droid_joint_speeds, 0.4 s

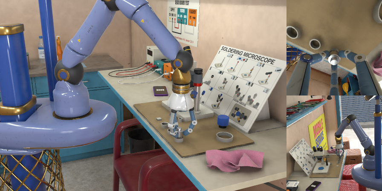R joints 9 29 -13 107 9 45 40, 480 -149 43, 0 0 -100, 39 -92 0, 27, tips 0 -22 146, 18 10 146, -19 11 146. Torso joints 541. Base. Camera 397 -1118 507, -4 95 -32, 100 4 -1

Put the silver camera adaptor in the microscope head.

[-0.07, -0.29, -0.06, -0.17, -0.10, 0.45, 0.10, 0.92, 0.000, 0.000, 0.000, -0.001, -0.001, -0.003, 0.001, -0.002, -0.002, 0.000, 0.000, 0.000, 0.000]
